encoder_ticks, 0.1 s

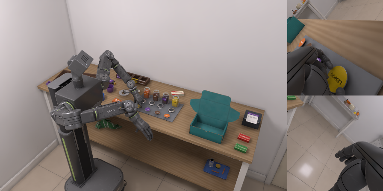R joints 124 26 -112 95 85 -67 71, 575 -65 311, 0 0 -100, 100 0 0, 81, tips 13 -10 103, 18 89 104, 3 90 105, -11 90 102, -24 88 86. L joints 72 125 -120 124 109 -15 -49, 215 449 16, -1 0 -100, -95 32 1, 25, tips 13 -13 91, 13 -66 91, 5 -37 57, -8 -34 52, -17 -33 47. Torso joints 751. Base. Camera 1113 -963 1348, -41 69 -59, 87 50 -2
3458,2345,772,3132,3012,1286,2853,81,13,-10,103,18,89,104,3,90,105,-11,90,102,-24,88,86,2869,3475,686,3460,3283,1875,1491,25,13,-13,91,13,-66,91,5,-37,57,-8,-34,52,-17,-33,47,751,0,0,2048

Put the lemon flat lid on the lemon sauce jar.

3459,2346,771,3133,3012,1287,2853,81,13,-10,103,18,89,104,3,90,105,-11,90,102,-24,88,86,2828,3496,759,3486,3275,1856,1546,10,13,-17,90,14,-61,90,5,-36,56,-8,-34,51,-17,-33,45,751,0,0,2048
